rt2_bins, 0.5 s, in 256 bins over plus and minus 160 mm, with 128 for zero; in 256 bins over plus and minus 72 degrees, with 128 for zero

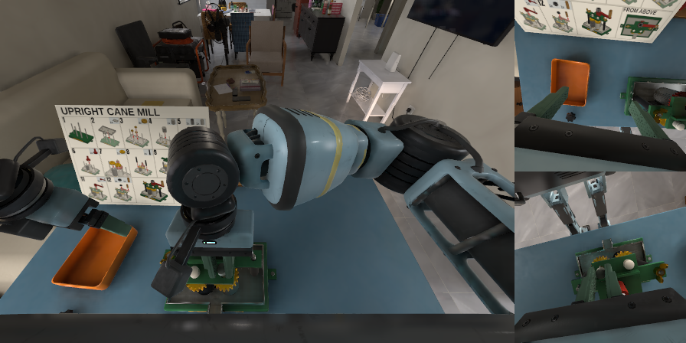R 268 62 169, -26 1 -97, 1 100 0, 17. L 342 311 185, 16 -2 -99, -18 -98 -1, 110. Base. Head 0 48. Camera 182 0 515, 67 0 -74, 0 -100 0

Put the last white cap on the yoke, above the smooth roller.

0 128 128 121 128 128 128 255 128 128 128 128 128 128 0 128 128 128 128 128
